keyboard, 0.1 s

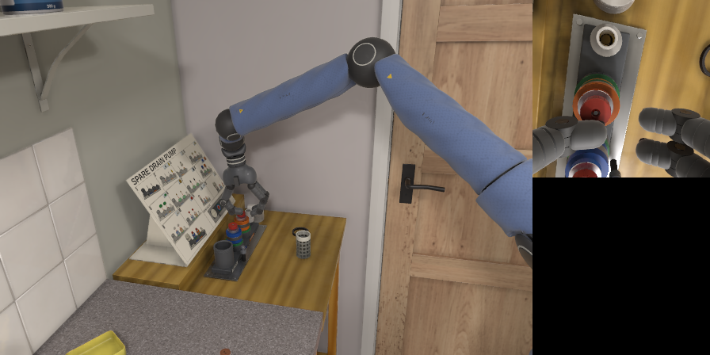R -92 686 1267, 12 99 -2, 98 -13 -15, 26, tips 0 -24 157, 15 24 160, -15 24 160. Base. Camera 795, -2 40 92, 100 4 0

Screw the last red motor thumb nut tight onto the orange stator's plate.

> a4 r1 w6 z5
